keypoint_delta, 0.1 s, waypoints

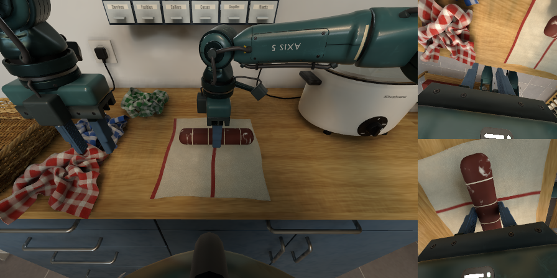R 19 297 344, 0 100 0, 0 0 -100, 46. L -202 218 225, 0 100 0, 100 0 0, 40. Base. Head 0 42. Camera 1259, 0 67 74, 100 0 0

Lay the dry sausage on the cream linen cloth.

R493522498498500495498500504 L500500500501500500501500500 B500501500 E500501
